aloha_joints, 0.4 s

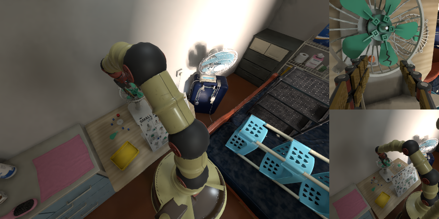R joints 0 17 26 81 -25 59 15, 647 -95 308, 0 -36 -93, -1 -93 36, 59. Torso joints 244. Base. Camera 34 144 966, 44 -37 -81, -64 -77 0
[-0.007, 0.290, 0.452, 1.422, -0.433, 1.023, 0.258, 0.45, 0.244, 0.000, 0.000, 0.000]

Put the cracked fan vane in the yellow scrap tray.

[0.011, 0.298, 0.480, 1.440, -0.484, 0.974, 0.277, 0.45, 0.244, 0.000, 0.000, 0.000]
